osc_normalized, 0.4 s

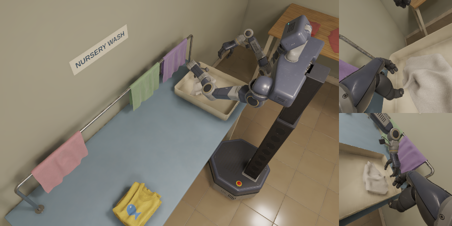R 482 -277 1012, 12 12 -98, 69 70 17, 42, tips 15 19 124, 23 75 125, 6 75 125, -10 40 66, -22 39 60. L 617 -116 888, 5 -13 -99, -31 94 -14, 54, tips 15 -12 124, 23 -81 125, 6 -81 125, -10 -40 66, -21 -39 59. Base. Camera -25 1192 2218, 34 -51 -79, -81 -59 3

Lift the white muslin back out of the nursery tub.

[0.000, 0.000, 0.000, 0.000, 0.000, 0.000, 0.13, 0.000, 0.000, 0.000, 0.000, 0.000, 0.000, 0.000, 0.000, 0.000, 0.000, 0.000, 0.000, 0.000, 0.000, 0.000, 0.017, -0.029, -0.219, 0.000, 0.000, 0.000, -0.12, 0.000, 0.000, 0.000, 0.000, 0.000, 0.000, 0.000, 0.000, 0.000, 0.000, 0.000, 0.000, 0.000, 0.000, 0.000, 0.000, 0.000, 0.000]
